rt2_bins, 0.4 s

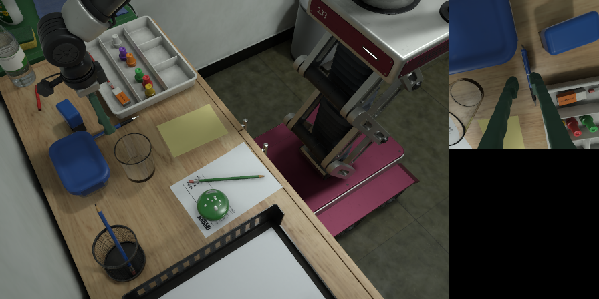R 718 -140 48, -6 0 -100, 0 -100 0, 20. Camera 785 486 799, -29 -46 -84, -84 54 0

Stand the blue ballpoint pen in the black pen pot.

0 134 121 109 128 121 130 200
